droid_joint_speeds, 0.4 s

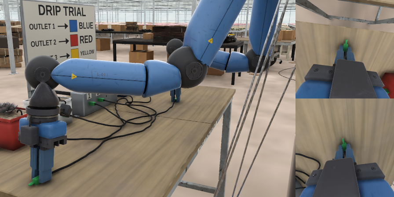R joints -6 -5 108 -8 -103 90, 403 -211 815, 1 -14 -99, -100 -8 0, 12. L joints 38 20 76 -6 -91 48, 461 541 814, 1 14 -99, 100 -7 0, 12. Torso joints 701. Base. Camera 10 992 1144, 39 -89 -25, -92 -40 1

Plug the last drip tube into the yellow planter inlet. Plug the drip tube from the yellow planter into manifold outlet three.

[0.04, 0.05, 0.24, -0.01, -0.27, -0.15, 1.00, -0.05, -0.03, 0.35, 0.00, -0.30, -0.07, 1.00, 0.000, 0.000, 0.000, 0.000]
